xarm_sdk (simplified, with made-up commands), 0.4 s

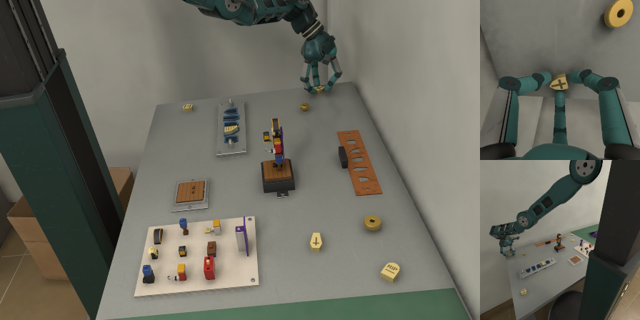R 542 301 19, -1 0 -100, -87 49 0, 33, tips 0 -25 152, 22 12 152, -22 13 152. Base. Camera 287 -851 622, -1 81 -58, 99 -8 -12
arm.set_servo_cartesian([541.6, 301.3, 19.1, 179.8, -0.3, -119.2])
arm.set_gripper_position(191)
arm.move_thumb(0.0, -24.6, 151.9)
arm.move_index(21.6, 12.5, 152.2)
arm.move_middle(-21.7, 12.5, 152.3)
base.move(0.0, 0.0, 0.0)

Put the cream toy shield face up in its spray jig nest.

arm.set_servo_cartesian([541.9, 301.7, 18.4, 179.8, -0.2, -119.2])
arm.set_gripper_position(142)
arm.move_thumb(0.0, -20.6, 151.9)
arm.move_index(17.6, 10.5, 152.2)
arm.move_middle(-17.7, 10.5, 152.3)
base.move(-0.1, 0.0, 0.0)
